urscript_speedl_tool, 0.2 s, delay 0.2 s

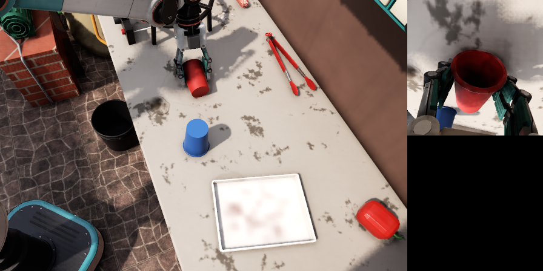R 8 735 623, 11 93 -35, 96 -1 28, 69. Camera 770, 5 88 48, 100 -5 0

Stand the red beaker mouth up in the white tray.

speedl(in_tool([-0.112, 0.071, -0.033, 0.09, 0.59, 0.29]), a=5)
rq_move(116)
